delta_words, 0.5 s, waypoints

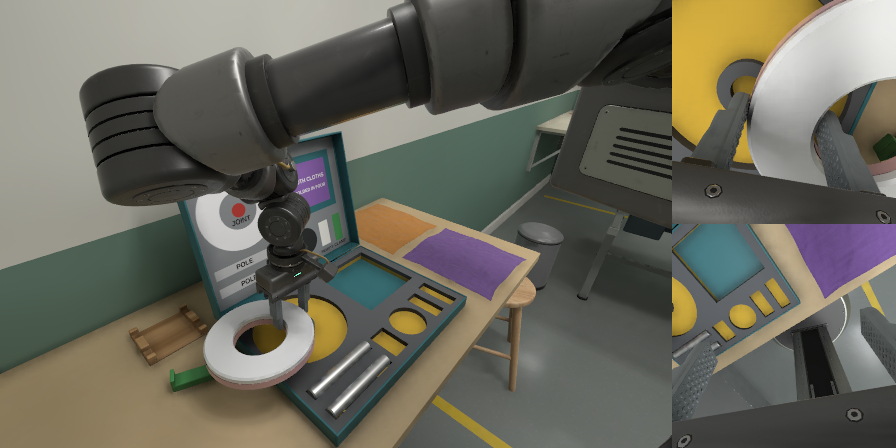R 246 86 733, 0 100 0, 90 0 43, 110. L -79 459 494, 0 100 0, -69 0 -73, 52. Base. Camera 546, 1 47 88, 100 -2 0

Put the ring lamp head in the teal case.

R down 1 away 1 L right 60 down 10 away 75 tipaway 0 close 6
